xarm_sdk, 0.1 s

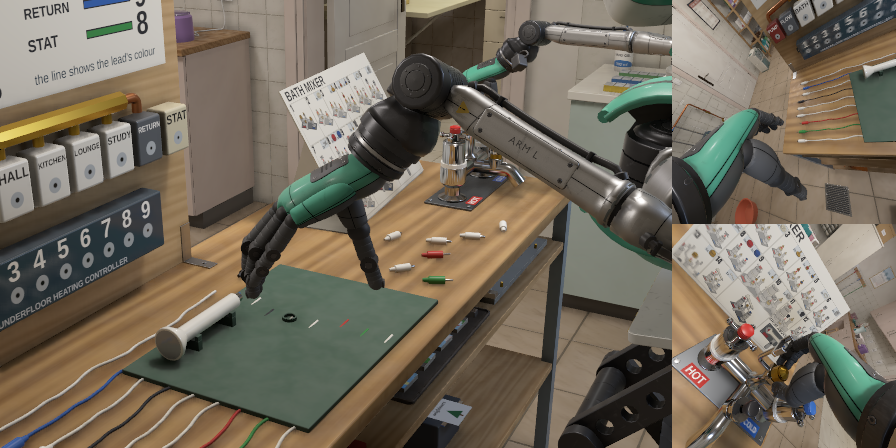R 551 -577 160, 12 -16 -98, 97 23 8, 27, tips 15 27 124, 24 67 125, 6 69 126, -10 40 57, -22 41 52. L 312 493 273, 1 0 -100, -88 -47 -1, 96, tips 15 12 123, 21 -106 124, 4 -106 125, -13 -107 122, -28 -104 102. Base. Camera -101 1195 648, 45 -81 -36, -88 -48 0
right.set_servo_cartesian([550.9, -576.7, 160.0, 175.2, 10.3, 102.3])
right.set_gripper_position(236)
right.move_thumb(15.0, 26.7, 124.2)
right.move_index(23.8, 67.2, 125.3)
right.move_middle(6.4, 69.4, 125.5)
right.move_ring(-9.5, 40.5, 56.8)
right.move_little(-22.0, 40.9, 51.7)
left.set_servo_cartesian([311.7, 493.4, 273.5, -179.5, -0.3, -61.7])
left.set_gripper_position(850)
left.move_thumb(15.0, 12.0, 123.1)
left.move_index(21.1, -105.7, 124.2)
left.move_middle(4.0, -106.2, 125.3)
left.move_ring(-12.5, -106.9, 121.5)
left.move_little(-28.1, -104.4, 102.2)
base.move(0.0, 0.0, 0.0)

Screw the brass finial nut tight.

right.set_servo_cartesian([551.9, -577.3, 160.7, 174.8, 10.1, 118.2])
right.set_gripper_position(238)
right.move_thumb(15.2, 26.2, 124.2)
right.move_index(23.1, 67.2, 124.6)
right.move_middle(6.5, 68.4, 125.5)
right.move_ring(-9.2, 41.1, 56.6)
right.move_little(-21.1, 41.2, 51.2)
left.set_servo_cartesian([311.9, 493.6, 273.4, -179.5, -0.3, -61.7])
base.move(0.0, 0.1, 0.0)
